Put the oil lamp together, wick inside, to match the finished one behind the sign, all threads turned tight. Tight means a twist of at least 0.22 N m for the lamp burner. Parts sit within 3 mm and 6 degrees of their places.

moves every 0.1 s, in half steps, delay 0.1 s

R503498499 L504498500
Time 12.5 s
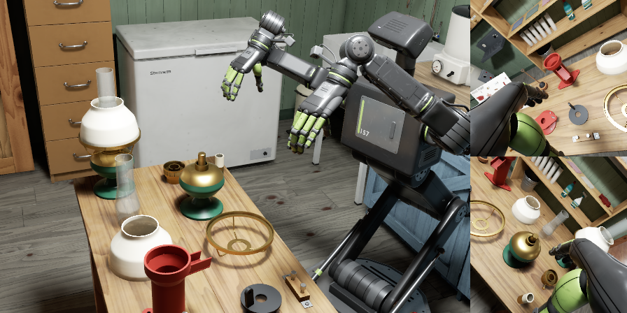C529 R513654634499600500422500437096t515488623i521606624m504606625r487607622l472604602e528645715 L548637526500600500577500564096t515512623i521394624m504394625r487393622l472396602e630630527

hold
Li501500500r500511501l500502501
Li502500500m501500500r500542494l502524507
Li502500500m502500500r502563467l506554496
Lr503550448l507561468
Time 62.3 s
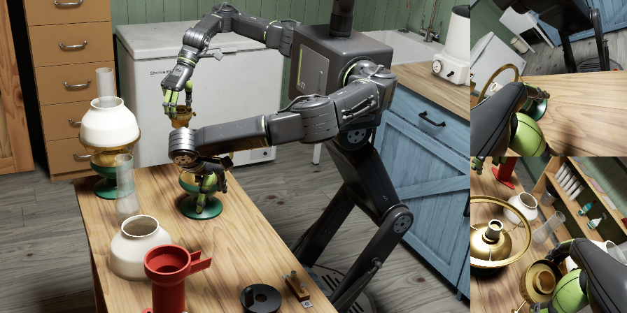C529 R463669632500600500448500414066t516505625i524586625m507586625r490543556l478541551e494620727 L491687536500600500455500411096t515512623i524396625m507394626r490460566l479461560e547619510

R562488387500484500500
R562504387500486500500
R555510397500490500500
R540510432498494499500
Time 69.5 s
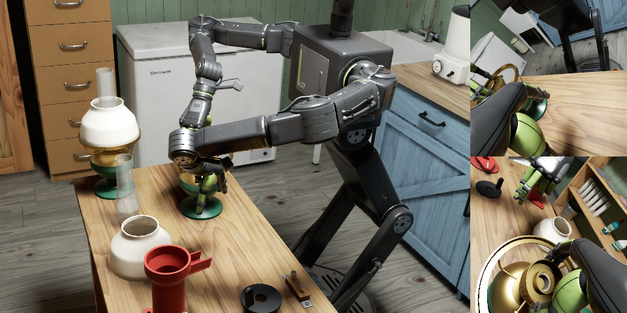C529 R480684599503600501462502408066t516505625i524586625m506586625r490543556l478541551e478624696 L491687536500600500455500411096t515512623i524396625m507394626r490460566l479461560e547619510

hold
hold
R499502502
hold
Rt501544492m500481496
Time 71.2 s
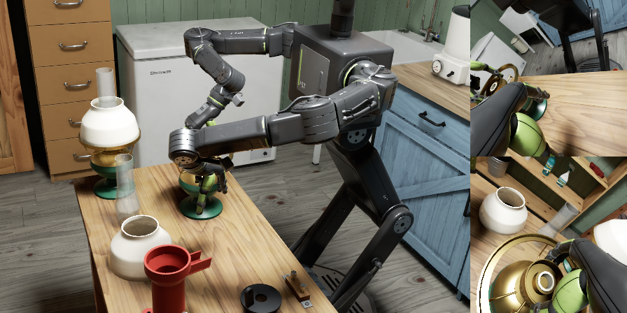C529 R480686599503600496404501472066t516504625i524585625m507585625r490543556l478541551e475630682 L491687535500600500455500411096t515512623i524396625m507394626r490460566l479461560e547619510

R507506505506612496500e504460386
R507506505506612496500e512436393 Le497506501
R509506506504614495500e519434407 Le497504501
R511506504504612495500e525434420
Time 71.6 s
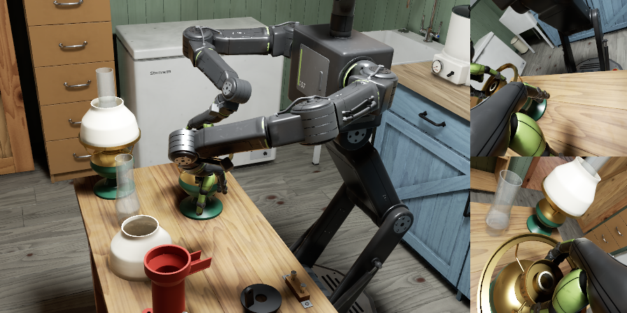C529 R480686599499600496414501552066t515504625i524585625m507586625r490543556l478541551e476623659 L491687535500600500455500411096t515512623i524396625m507394626r490460566l479461560e547619510

R512506503504612495500e528444427
R510506502501612496500e522470449
R511506500499612497500e509510471
R509504499499612497500e500530489
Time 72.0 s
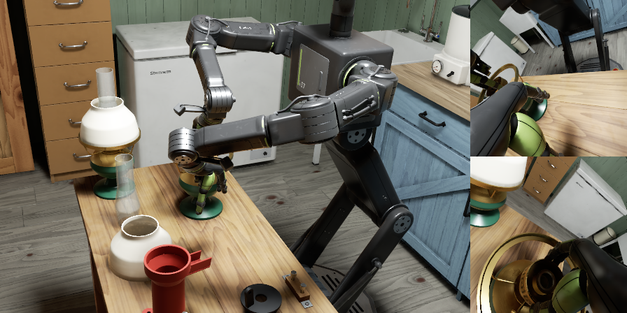C529 R480686599496600498480501598066t516505625i524585625m507586625r490543556l478541551e481611645 L491687535500600500455500411096t515512623i524396625m507394626r490460566l479461560e547619510

R510504497500612496500
R508504497500612496500
R506504496499612497500
R506502496501612498500
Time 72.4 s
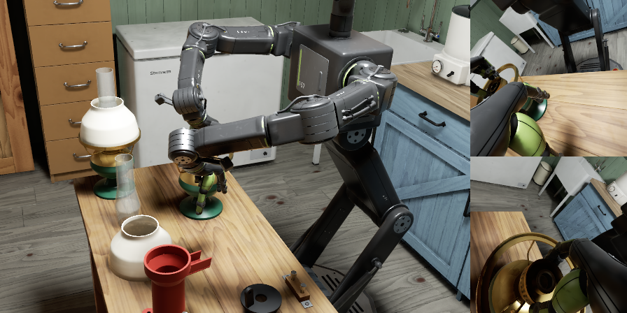C529 R480686599496600501558502581066t516505625i524585625m507586625r490543556l478541551e480617645 L491687536500600500455500411096t515512623i524396625m507394626r490460566l479461560e547619510

R504502495501612498500t500542492
R504502495499612497500
R502500494498612499500
R502500494501612498500
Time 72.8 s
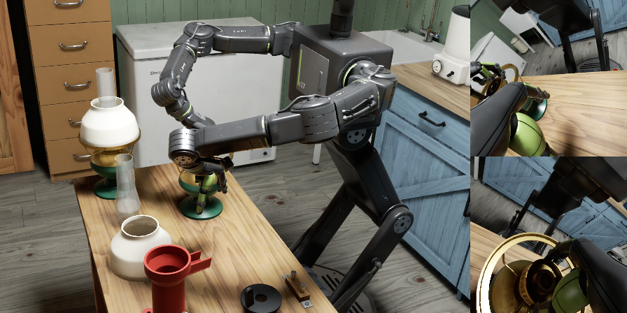C529 R481686599497600503599503512066t516504625i524585625m507586625r490543556l478541551e476620658 L491687536500600500455500411096t515512623i524396625m507394626r490460566l479461560e547619509

R502500494501610498500
R502500494501596498500
R501498496499576497500
R501498496498544499500
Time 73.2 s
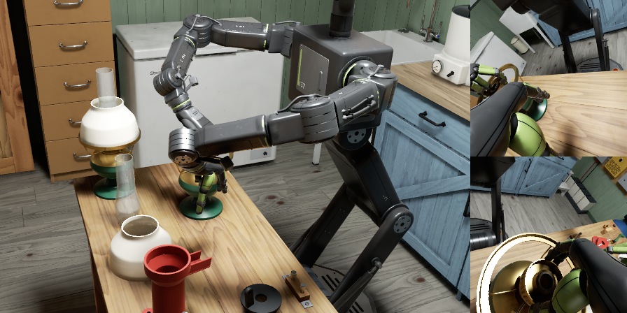C529 R481687599500600504582503443066t516504625i524585625m507585625r490543556l478541551e475618676 L491687536500600500455500411096t515512623i524396625m507394626r490460566l479461560e547619510

R502498494498518499500
hold
hold
hold
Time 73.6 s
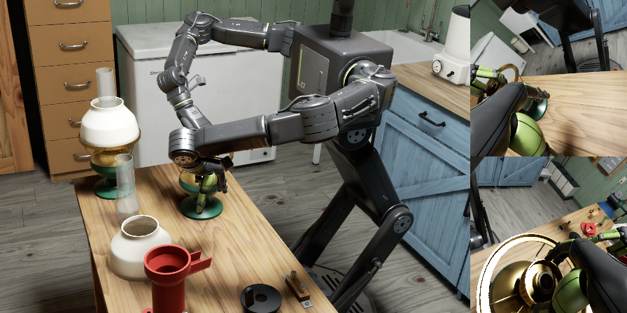C529 R481687599501600504573502432066t515504625i524585625m507585625r490543556l478541551e475617681 L491687536500600500455500411096t515512623i524396625m507394626r490460566l479461560e547619510

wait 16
R500498500t500522499i499489500m500490499
R501498503t499500500i500499500m500499500
R501498503t500498500i500502500m500502500
R501498503500494500500t500496500i500504500m500504500
R501498503499470502500t500491500i500512500m500511500r500499502l500499502
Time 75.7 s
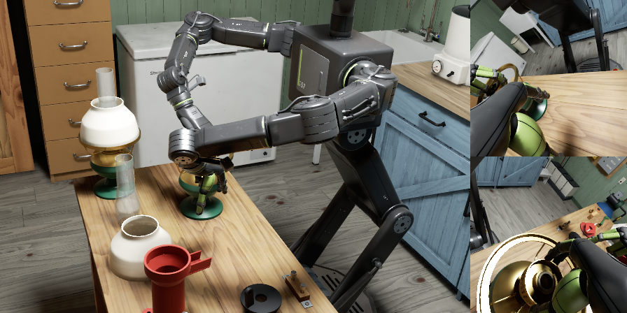C529 R480686599501600503574502432071t515502625i524588625m507588625r490543556l478541551e475617681 L491687535500600500455500411096t515512623i524396625m507394626r490460566l479461560e547619510

R501498503497440501500t500489499i499513500m500516500r500500504l500499504
R501498503498414499500t500494499i499509500m500511500r500499504l500499503
R502500501498398499500i499504500m500504500r500497504l501499505
R503500499497392501500r500498504
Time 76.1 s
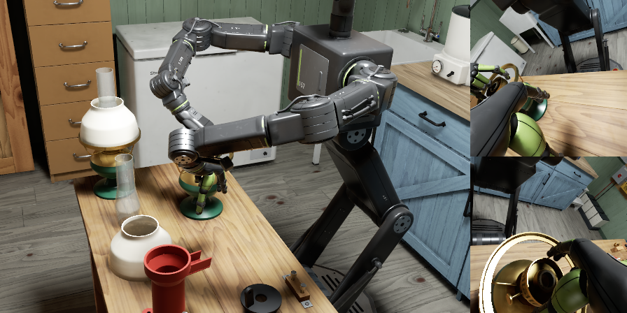C529 R480687599499600503597502475095t515492624i524601625m507602625r490542560l478540555e475620672 L491687536500600500455500411096t515512623i524396625m507394626r490460566l479461560e547619509

R504500500497390501500r500499505l501499504
R504498501497388501500i500499500l500500502
R503498503499388502500l500500501
R503498503499390502500r500500501
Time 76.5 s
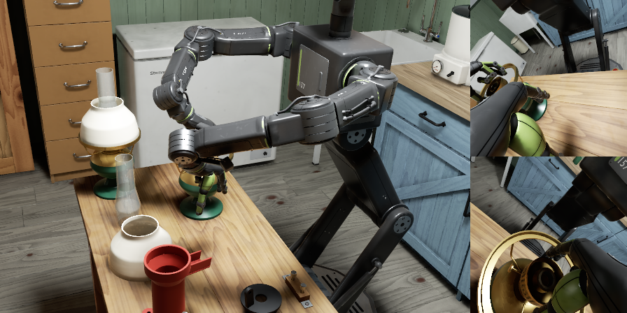C529 R480687599498600500584501554094t515492624i523601625m507602626r490540565l479539559e477621654 L491687535500600500455500411096t515512623i524396625m507394626r490460566l479461560e547619509

R503500503499390502500e518478453
R503500503499388502500e519456462 L501498503
R503498503499388502500
R503498503500390500500e510460491
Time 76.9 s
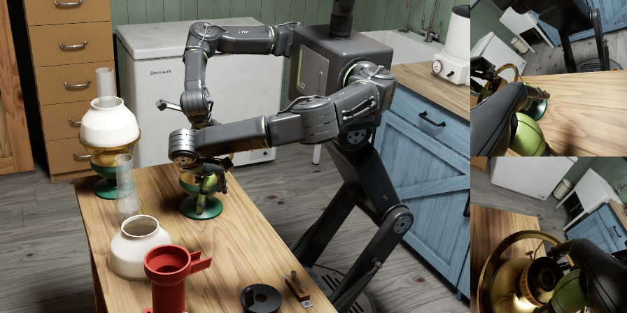C529 R480687599498600499518501598094t515492624i523601625m507602626r490540566l479539559e481616644 L491687535500600500455500411096t515512623i524396625m507394626r490460566l479461560e547619509

R502498505500390500500
R500498504497390501500
R500500504498392499500
R500498504500390500500
